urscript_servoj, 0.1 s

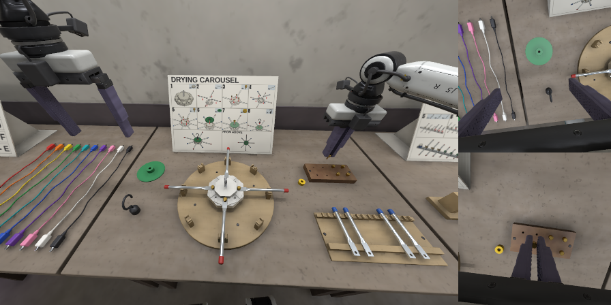R joints 103 58 -99 85 -83 92 -147, 504 -376 873, 0 0 -100, -12 -99 0, 9. L joints 123 46 -105 83 -69 102 -150, 492 289 1008, 0 0 -100, -11 -99 0, 128. Torso joints 254. Base. Camera 152 -7 1228, 73 -6 -68, -8 -100 0
servoj([1.8001, 1.0107, -1.7331, 1.4827, -1.4508, 1.6115, -2.5599]) # right
rq_move(236) # right
servoj([2.1393, 0.7951, -1.8257, 1.4483, -1.1986, 1.7790, -2.6135]) # left
rq_move(0) # left
set_torso([0.254])
set_base([0.000, 0.000, 0.0000])

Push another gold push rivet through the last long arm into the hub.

servoj([1.8108, 0.9706, -1.7167, 1.5188, -1.4367, 1.6314, -2.4835]) # right
rq_move(254) # right
servoj([2.1392, 0.7947, -1.8255, 1.4474, -1.1986, 1.7790, -2.6139]) # left
set_base([0.000, 0.000, 0.0001])
